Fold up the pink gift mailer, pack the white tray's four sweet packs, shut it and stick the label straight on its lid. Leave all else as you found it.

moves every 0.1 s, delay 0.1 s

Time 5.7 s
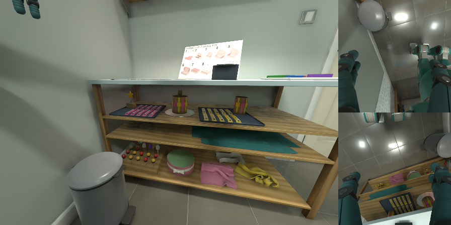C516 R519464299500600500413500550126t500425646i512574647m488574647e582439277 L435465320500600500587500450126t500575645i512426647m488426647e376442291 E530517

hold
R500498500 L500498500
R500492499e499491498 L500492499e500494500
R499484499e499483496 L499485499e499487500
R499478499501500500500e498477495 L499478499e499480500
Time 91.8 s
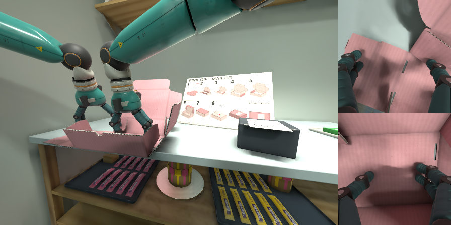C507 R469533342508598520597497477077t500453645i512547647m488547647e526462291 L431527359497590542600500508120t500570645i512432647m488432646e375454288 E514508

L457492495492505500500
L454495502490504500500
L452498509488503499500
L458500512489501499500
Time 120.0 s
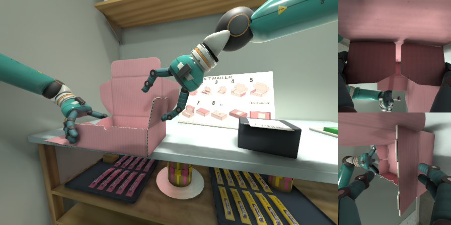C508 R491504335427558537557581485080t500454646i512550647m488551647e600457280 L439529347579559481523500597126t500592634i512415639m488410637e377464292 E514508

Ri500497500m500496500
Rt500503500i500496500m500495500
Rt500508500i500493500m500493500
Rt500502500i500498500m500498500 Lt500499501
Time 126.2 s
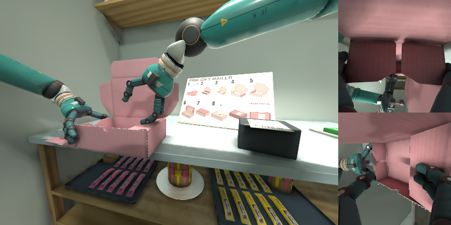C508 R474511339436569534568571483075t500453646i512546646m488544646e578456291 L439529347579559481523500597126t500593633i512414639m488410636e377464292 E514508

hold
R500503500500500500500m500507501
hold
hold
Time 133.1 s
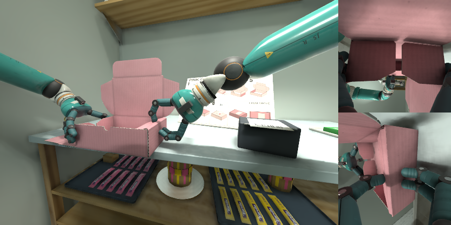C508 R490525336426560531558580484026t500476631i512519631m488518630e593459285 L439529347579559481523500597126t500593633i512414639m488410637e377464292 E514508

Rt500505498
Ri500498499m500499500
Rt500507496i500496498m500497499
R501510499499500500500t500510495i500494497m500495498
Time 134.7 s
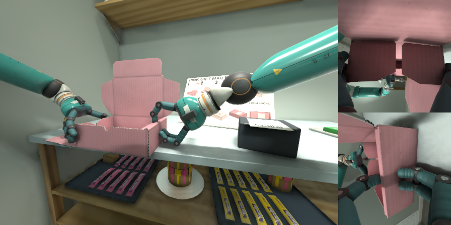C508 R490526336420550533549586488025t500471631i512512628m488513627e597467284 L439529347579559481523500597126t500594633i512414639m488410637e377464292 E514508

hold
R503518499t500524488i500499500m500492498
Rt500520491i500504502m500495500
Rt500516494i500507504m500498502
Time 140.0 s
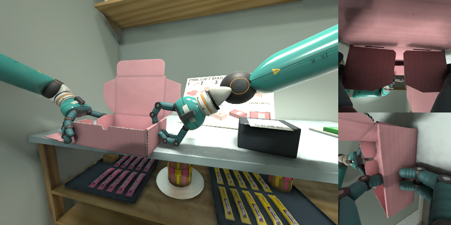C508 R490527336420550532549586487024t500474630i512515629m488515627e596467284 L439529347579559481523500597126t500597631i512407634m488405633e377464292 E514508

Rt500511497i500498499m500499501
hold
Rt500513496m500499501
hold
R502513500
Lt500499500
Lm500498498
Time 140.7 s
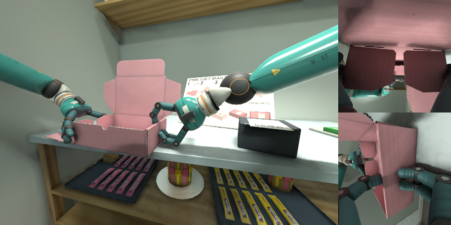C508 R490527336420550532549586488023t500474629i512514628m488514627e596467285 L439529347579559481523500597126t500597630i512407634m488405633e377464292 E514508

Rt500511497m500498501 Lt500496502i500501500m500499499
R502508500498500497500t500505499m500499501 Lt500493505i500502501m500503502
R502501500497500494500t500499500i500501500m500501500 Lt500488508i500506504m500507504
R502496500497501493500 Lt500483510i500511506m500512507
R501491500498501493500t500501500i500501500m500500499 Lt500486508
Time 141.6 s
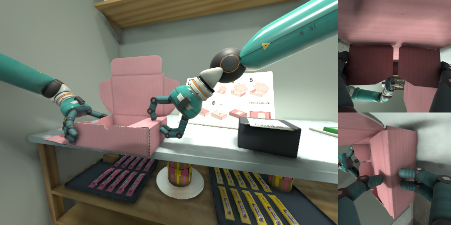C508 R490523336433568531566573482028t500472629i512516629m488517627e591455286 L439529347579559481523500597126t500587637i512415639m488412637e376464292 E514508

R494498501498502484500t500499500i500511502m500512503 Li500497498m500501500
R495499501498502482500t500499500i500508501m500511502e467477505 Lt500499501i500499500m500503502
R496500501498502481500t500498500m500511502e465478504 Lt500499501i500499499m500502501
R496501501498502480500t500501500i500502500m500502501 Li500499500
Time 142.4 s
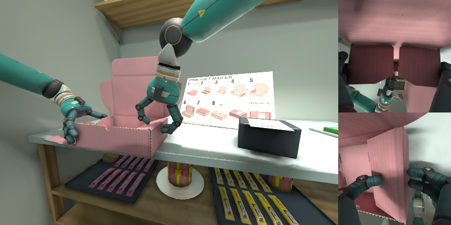C508 R488525336479593529593528475041t500471629i512528630m488529631e563440289 L439529347579559481523500597126t500589637i512412638m488412638e377464292 E514508

R500510500499501482500t500501500i500499500
R501512500498501484500t500503499i500497499m500498499
R502512499499500488500m500498499
R503512499500500494500t500503500m500498499
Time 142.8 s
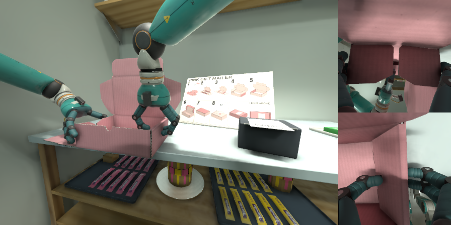C508 R489530336505596527597502474037t500473628i512526630m488527630e546441290 L439529347579559481523500597126t500589637i512412638m488412638e377464292 E514508

R504511500500500498500 Lm500499500
R503510499i500499500m500498500 Lm500500501
R502507498501500499500t500502500i500498500 Lt500502499i500497498m500497498
R501505497503500499500 Lt500504496i500496496m500497497
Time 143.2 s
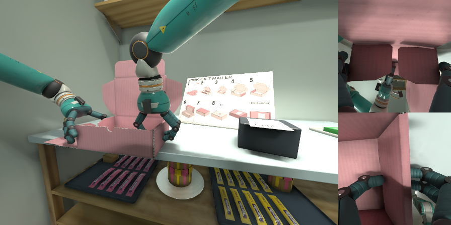C508 R490533336508596527597500474034t500474628i512525629m488526630e545443290 L439529347579559481523500597126t500589637i512412638m488411638e377464292 E514508

R501502497505500499500t500502500i500498500m500498500 Lt500501499i500499499m500500499
R501501496505500499500t500503500i500498500 Lt500504497i500497498m500497498
R501501496505500499500i500497500m500497500e494490495
Rt500504499i500496499m500497499
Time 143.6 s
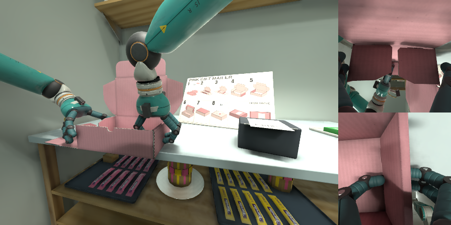C508 R491534334509594533597500474032t500475629i512524630m488524630e544441290 L439529347579559481523500597126t500592634i512409636m488409636e377464292 E514508

Rt500505498i500496499m500497499 Lt500501499i500499499
Rt500505498i500496499m500496499
Rt500505498i500495499m500496499
R499499500501500500500t500505499i500495499m500495499
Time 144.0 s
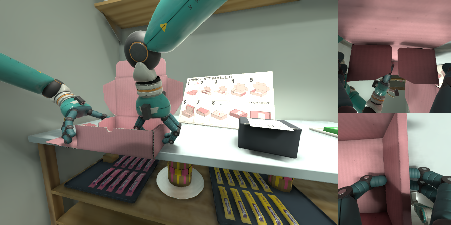C508 R491534334509593535597500474026t500479628i512521629m488522629e543439289 L439529347579559481523500597126t500594633i512408635m488408635e377464292 E514508

R498498499502500499500t500505499i500495499
R498497498503499499500t500506498i500494498m500495499
R499498497504499499500t500506498i500494498m500495499
R500500497504500499500t500507497i500493498m500494499
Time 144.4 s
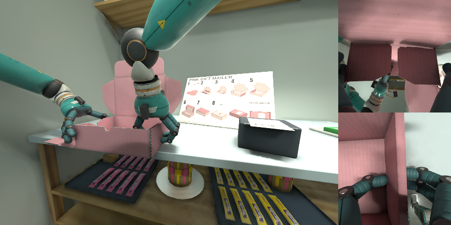C508 R490533334510592539597501475022t500480628i512519629m488519629e542437288 L439529347579559481523500597126t500594633i512408634m488408635e377464292 E514508

Rt500508496i500492497m500494498
R500500500501500499500t500509496m500493498
Rt500510495i500491496
Rt500511495i500490496m500492497
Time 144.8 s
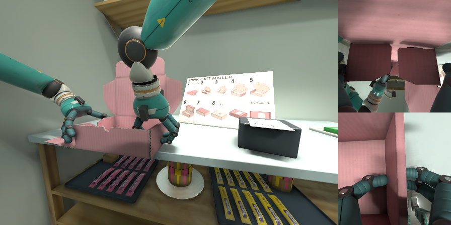C508 R490533333510591541597500474021t500481629i512519630m488519630e540436287 L439529347579559481523500597126t500594633i512408634m488408635e377464292 E514508

hold
hold
Rt500512494i500489495m500491497
hold
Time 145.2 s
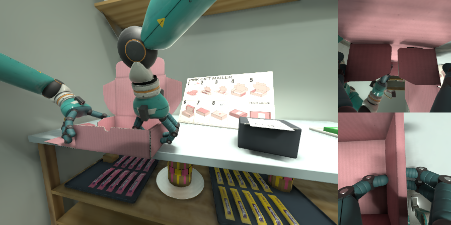C508 R490533333510591541597500474021t500481629i512519630m488519630e541436287 L439529347579559481523500597126t500594633i512408634m488408635e377464292 E514508

Rt500513493i500488494m500490496
hold
Rt500514492i500487493m500489495
hold
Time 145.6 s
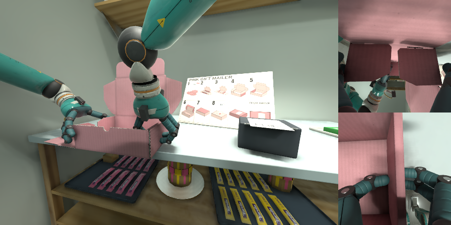C508 R490533333510591541597500474015t500484628i512516630m488516629e541436287 L439529347579559481523500597126t500594633i512408634m488407634e377464292 E514508

Rt500513493i500487494m500489496
hold
Rt500512494i500488495m500490497 L501500499
Rt500511495i500488495m500491497 Lm500502501
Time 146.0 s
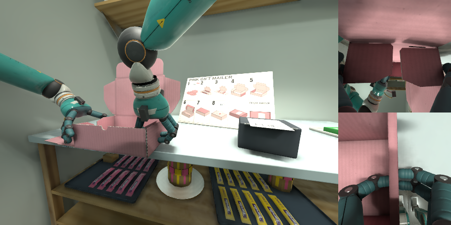C508 R490533333511591541597500474005t500489626i512512628m488511628e540437287 L439529347579559481523500597126t500594633i512408634m488406634e377464292 E514508

Rt500512494i500487494m500490496
Rt500513492i500486492m500488495
Rt500514491i500485491m500487494
hold
R500502500t500511494i500487493m500490496
R500505500t500509495i500489494m500492496
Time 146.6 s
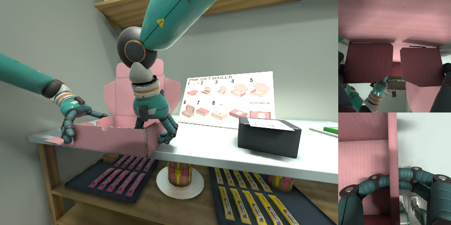C508 R490533333511591541597500474004t500490628i512511630m488511630e540437287 L439529346579559481523500597126t500594633i512408634m488407634e376464292 E514508

R500507500t500508496m500493497
R500508500t500507496i500491495m500494497 L500500500
R500509500m500494498
R500510499t500506497m500495498
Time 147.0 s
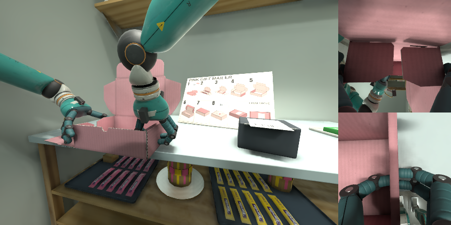C508 R490534334511590541597500474005t500490628i512511629m488511629e540438288 L439529346579559481523500597126t500594633i512408634m488407634e376464292 E514508

R500510499t500506498i500492497m500495499
R500510499
R500511499t500505498
Rm500496499
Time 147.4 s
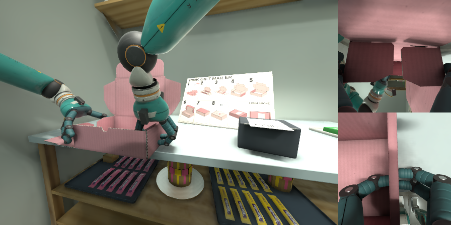C508 R490535333511591541597500474005t500489627i512511629m488511629e540438288 L439529346579559481523500597126t500594633i512408634m488407634e376464292 E514508

hold
Rt500505499
Ri500493497
hold
Rt500506498i500492497m500495498 Lt500502498i500497498m500499499
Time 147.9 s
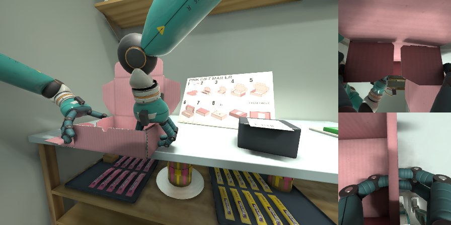C508 R490536333511590541597500474005t500489628i512511629m488511629e540438288 L439529346579559481523500597126t500594633i512408634m488407634e376464292 E514508

R500506499t500509496i500490495m500492497 Lt500504496i500495497m500495498
R500504499t500510495i500489495m500492496 Lm500494497
R500502499 Lm500495497
R502500499 Lm500499499
R511500497
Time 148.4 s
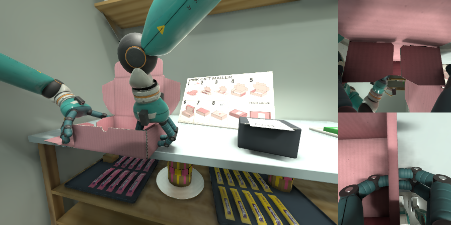C508 R490535333511591541597500474004t500489628i512511629m488511629e540438288 L440529346579559481523500597126t500598629i512404632m488402632e376464292 E514508

R523500494
R529500493500499500500t500509495i500490495
R531500493t500508496i500491495m500494497
R530500493t500506497i500493496m500495498
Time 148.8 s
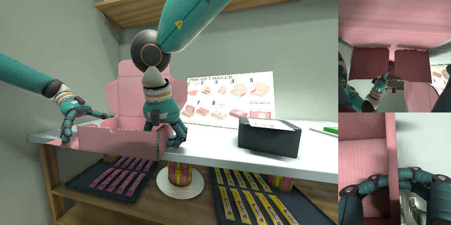C508 R500535331510591541597500475004t500489628i512510629m488511630e549434287 L439529346579559481523500597126t500598629i512404632m488403632e376464292 E514508

R530500492e521489495
R530500492500499500500e523493496
R529501493e531500499
R520501495e525505501
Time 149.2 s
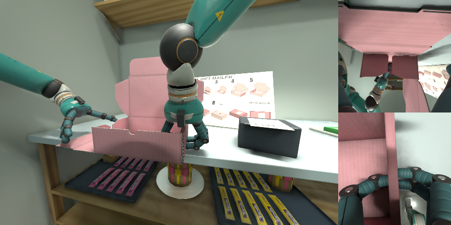C508 R513535327510591541597500476005t500489628i512510629m488511630e560431286 L439529346579559481523500597126t500598629i512404632m488403632e376463292 E514508

R508501498
Rt500507497
Ri500492496m500494497
Ri500493496
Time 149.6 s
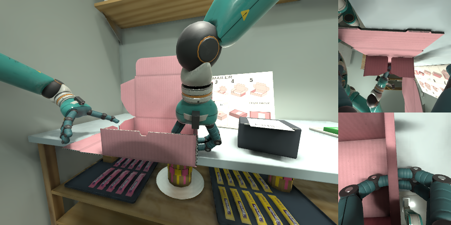C508 R516535326510591541597500476005t500489628i512510629m488511630e563432286 L439529346579559481523500597126t500598629i512404632m488403632e377464292 E514508

R501500504500501500500t500508496i500492496
R502500509500502500500t500509495i500491495m500492496
R502500509
hold
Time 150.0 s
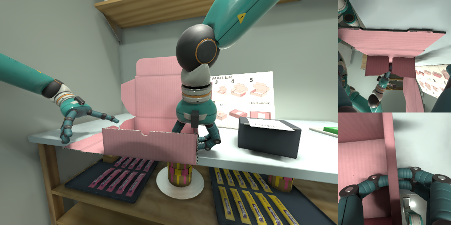C508 R517535329510591541597500475004t500489628i512510629m488511630e563433286 L439529346579559481523500597126t500598629i512404632m488403632e376464292 E514508

Rt500510494i500490494m500491495
hold
Rt500509495i500491495m500492496 L500499500t500500501m500501500
Rt500504498i500496498m500497498 L499491497502499502500
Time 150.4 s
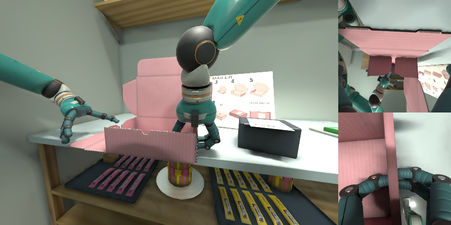C508 R517535329510591541597500475004t500489628i512510629m488511630e563433286 L439529346579559481523500597126t500598629i512404632m488403632e376464291 E514508

Rt500499500i500501500m500501500 L498481493505498505500t500499501i500501500m500501500
Rt500498500i500502500m500502500 L497480491510496513500i500501500
Rt500499500i500500499m500500499 L498486490516495521500t500498501m500499499
Rt500499500i500501500m500501500 L497491490520494524500t500499501
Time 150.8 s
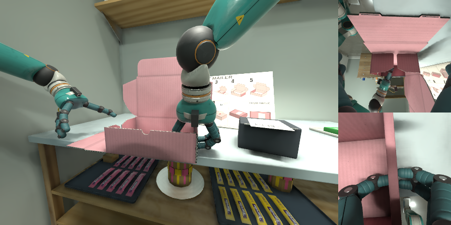C508 R517535329510591541597500475008t500487629i512512630m488513630e563433286 L438523343567574494519490598126t500597630i512406634m488406633e371455281 E514508

Rt500498500i500502500m500502500 L496494489521493525500t500499501i500499500m500499500
Rt500492500i500508500m500507500 L496496490520493525500
Rt500496501i500502501m500502500 L497497491520493525500t500499501m500501500
R500490501t500493501i500506501m500506500 L498499492520493525500i500501500m500501500
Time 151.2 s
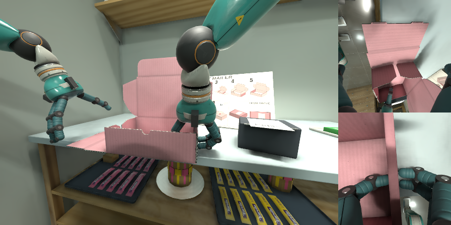C508 R517535329510591541597500475018t500482629i512517630m488517630e563433286 L436521339536590525517467593126t500596631i512405633m488405633e368450270 E514508

R500476500t500499501i500501501m500501501 L498500493520493524500
R500466500t500495500i500506500m500506500 L498499496515495517500
R500465500t500499500i500501500m500501500 L499498499507497508500
R496470501498500500500t500494500i500506500m500506500e501485490
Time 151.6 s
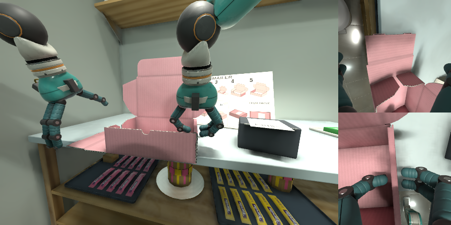C508 R517525329510591541597500475024t500479630i512520630m488520631e566428283 L435521337512588545521453586126t500595632i512407634m488407634e368449270 E514508

R489478503496500500500t500499500i500501500m500501500
R483485504494500500500t500494500i500507500m500507500
R479490505492500500500t500499500i500501500m500501500
R477493505491500500500t500493500i500508500m500507500
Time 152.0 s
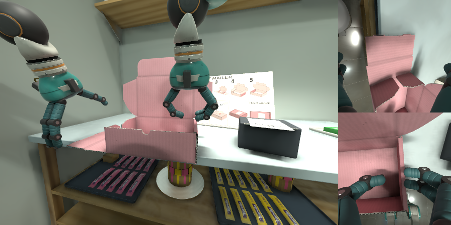C508 R510515331510594533597498475034t500474629i512525631m488525631e563425282 L435521338511588545521453586126t500595632i512407634m488407634e368449271 E514508

R476494505491500500500t500499500i500501500m500501500
R476494505492500500500t500493501i500508501m500508501
R476494505492500500500
R483495503494500500500t500495501
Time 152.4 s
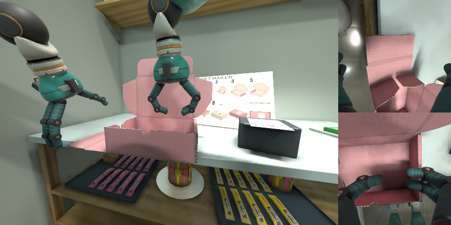C508 R500513332510597521597495475045t500469630i512531631m488531631e555430285 L435521338511588545521453586126t500595632i512407634m488407634e368449271 E514508

R493498501
hold
R500500500
hold
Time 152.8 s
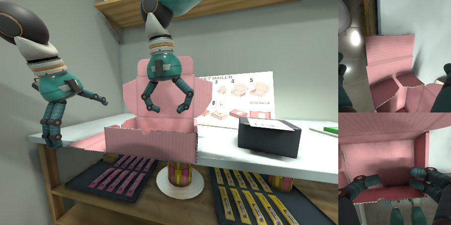C508 R498512333510598519597495475049t500466631i512533632m488533632e553431286 L435521338511588545521453586126t500595632i512407634m488407634e368449271 E514508

Lt500498502i500501501m500501501
Lt500493506i500506505m500506505
Lt500486510i500513509m500514509
Lt500483511i500517511m500517511
Lt500486509i500515509m500515509
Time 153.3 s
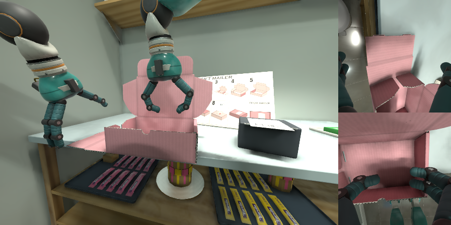C508 R498512333510598519597495475049t500466631i512533632m488533632e553431286 L435521338511588545521453586126t500589637i512411638m488411638e368449271 E514508

hold
Lt500496502
hold
Rt500499501i500502502m500502502 Lt500498500i500502500m500502500
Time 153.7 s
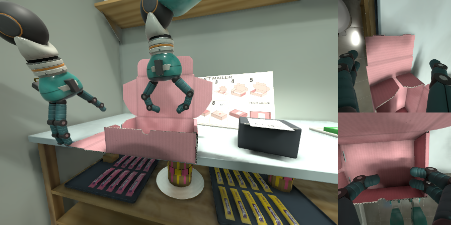C508 R498512333510598519597495475049t500466631i512533632m488533632e553431286 L435521338511588545521453586126t500575646i512426647m488426646e368449271 E514508

R500503500t500497503i500503504m500503504 L500503500t500496501i500503501m500504501
R500508500500499500500t500498502i500501502m500501502 L500507499t500499500i500501500m500501500
R500511500t500495506i500504506m500504506 L500510499t500497501i500502501m500502501
R500511500t500497505i500501502m500501502 L500510499t500486504i500512503m500511503
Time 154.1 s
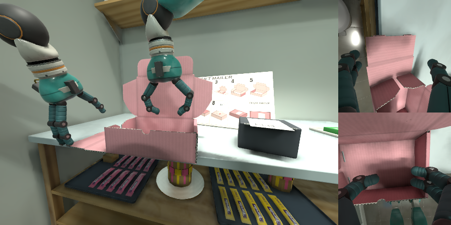C508 R498514333510598519597495476054t500464633i512535635m488535635e553433287 L435523337511588545521453586126t500572646i512428647m488429647e369450271 E514508

R500511499500499500500t500495507i500504507m500504507 L501510499t500496500i500504500m500504500
R501512499i500502503m500502503 L501510499501499500500t500499498i500502499m500502499
R501513500t500494507i500506508m500506508 L500510499t500503497i500499498m500499498
R500514500 L500509499t500500499i500501499m500501499
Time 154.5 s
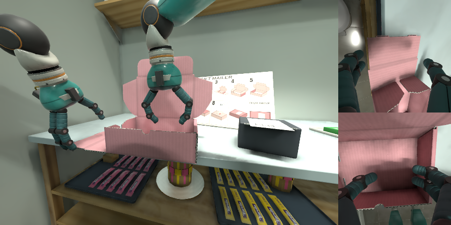C508 R498519332510598519597495477064t500459641i512540641m488540641e553435288 L435527337510588546520453586116t500567646i512434648m488434648e369451273 E514508

R500517500e498507503 L500509499t500497499i500503499m500503499
R500521500e495507503 L500510499t500495500i500504500m500504500
R500524500i500500501 L500510499i500504500m500504500
R500525500 L500509499500499500500t500497500i500504500m500505500
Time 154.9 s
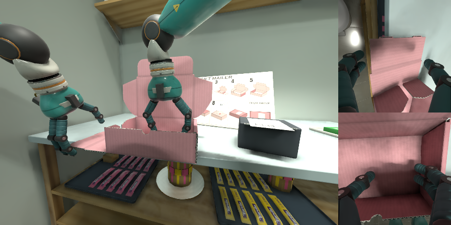C508 R498527332510598519597494477073t500454645i512544646m488544646e551439289 L435531337511588546520453586109t500563646i512437647m488437647e369452274 E514508

R500518500 L500510499t500498500i500504500
R500507500500499501500 L500510499t500498500i500504500m500504500
L500507499t500498500i500504500m500503500
R500502500 L500503500t500497500
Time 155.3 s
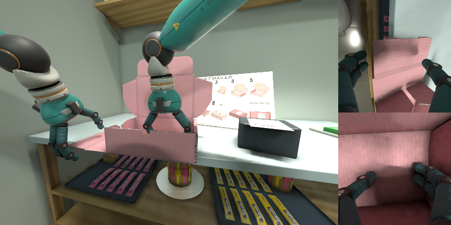C508 R498533333509598519597496478072t500455645i512544647m488544646e551441290 L435535336510588546519453586101t500561646i512442647m488442647e369453276 E514508

Rt500500501 Li500500499m500501500
Lt500492501i500507501m500507501
Lt500499500i500501500m500501500
R500504500 Lt500492501i500507501m500507501
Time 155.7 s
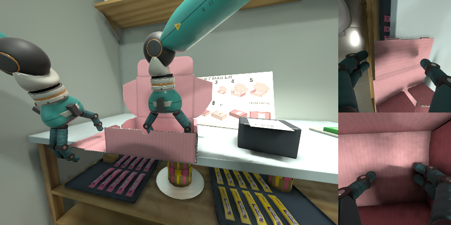C508 R498533333508598519597496478071t500456645i512544647m488544646e552441290 L435535336510588546519453586092t500555646i512446647m488446647e369453276 E514508

R500507500t500499500 Lt500502499i500497499m500497499
R501510499t500498500
R501512499 Lm500496499
R501512499t500497501 Li500498500
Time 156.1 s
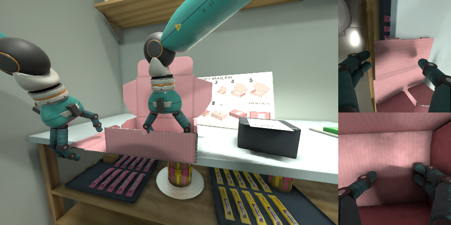C508 R498533333507598520597497478070t500457645i512544647m488544646e552441291 L435535336510588546519453586093t500556646i512445646m488445647e369453276 E514508

Rm500500501 Lt500501500
Rt500496501
R502512499
Rt500495501
R502514499 L502499507
R501515499t500494502m500500502 L504498515
